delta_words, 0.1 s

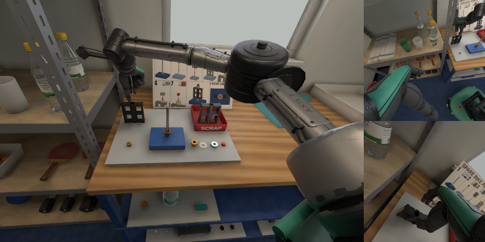R -178 301 521, 0 100 -2, -5 2 100, 46, tips 15 16 124, 24 77 126, 6 77 125, -10 40 66, -21 39 59. L -463 78 46, 40 91 -14, 33 -29 -90, 96, tips 15 12 123, 21 -106 124, 4 -106 125, -13 -107 122, -28 -104 102. Base. Head -28 32. Camera 1287, 4 63 78, 100 -7 0

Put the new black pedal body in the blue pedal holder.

R left 2 down 16 tipaway 0 close 1t500500500i500500500m500500500r500500500l500500500 L right 1 B500500500
